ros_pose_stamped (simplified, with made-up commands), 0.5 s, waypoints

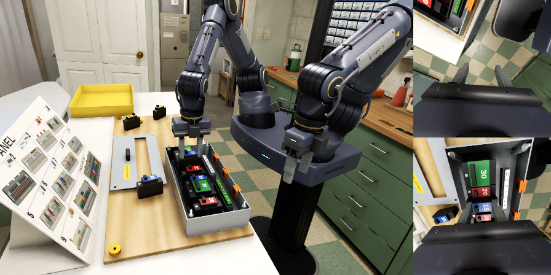R 456 1 111, 0 -1 -100, -97 24 0, 43. L 323 300 184, 0 -1 -100, -98 -19 0, 60. Base. Camera 792 628 532, -47 -75 -45, -86 51 6
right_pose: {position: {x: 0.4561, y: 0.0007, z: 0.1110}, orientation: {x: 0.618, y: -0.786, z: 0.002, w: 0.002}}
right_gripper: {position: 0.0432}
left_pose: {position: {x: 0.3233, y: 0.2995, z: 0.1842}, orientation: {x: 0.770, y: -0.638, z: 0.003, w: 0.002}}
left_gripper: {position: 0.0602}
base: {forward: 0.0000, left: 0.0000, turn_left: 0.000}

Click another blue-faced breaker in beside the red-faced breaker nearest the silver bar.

right_pose: {position: {x: 0.4551, y: -0.0010, z: 0.0770}, orientation: {x: 0.618, y: -0.786, z: 0.002, w: 0.001}}
right_gripper: {position: 0.0334}
left_pose: {position: {x: 0.3226, y: 0.3001, z: 0.1850}, orientation: {x: 0.769, y: -0.640, z: 0.002, w: 0.001}}
base: {forward: 0.0000, left: -0.0001, turn_left: 0.001}
